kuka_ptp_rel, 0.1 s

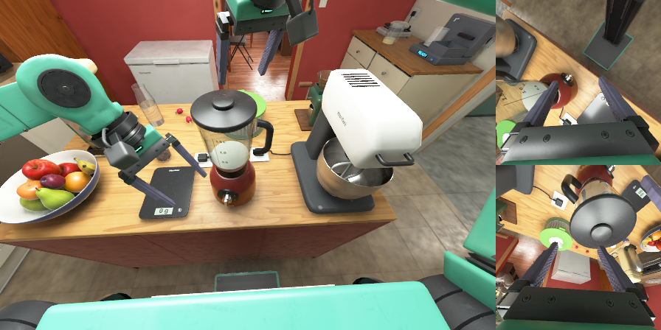R joints 137 29 -95 101 113 -82 49, 478 -11 1326, 42 18 -89, -40 91 0, 80. L joints 135 72 -124 120 -54 80 -98, 315 124 1163, -10 -39 -92, -64 73 -24, 80. Torso joints 855. Camera 128 -3 1479, 60 -3 -80, -5 -100 0

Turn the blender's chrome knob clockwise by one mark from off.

R: PTP_REL {A1 -0.03, A2 0.04, A3 -0.04, A4 0.11, A5 -0.04, A6 0.07, A7 0.04}
L: PTP_REL {A1 -2.05, A2 3.18, A3 -1.37, A4 1.52, A5 -2.29, A6 -3.08, A7 1.74}
